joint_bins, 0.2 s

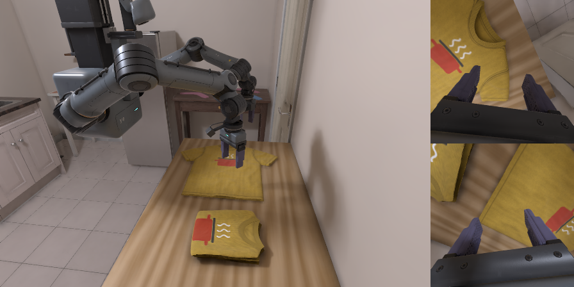R joints 124 19 -129 87 -65 33 112, 555 -164 169, 0 0 -100, -67 74 0, 75. L joints 120 20 -132 74 -68 35 99, 601 223 159, 0 0 -100, 67 74 0, 75. Torso joints 493. Base. Camera 592 -886 624, -12 87 -47, 99 13 -2

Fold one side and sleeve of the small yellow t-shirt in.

114 128 132 118 125 120 93 195 117 130 135 126 127 118 97 195 128 128 128 128
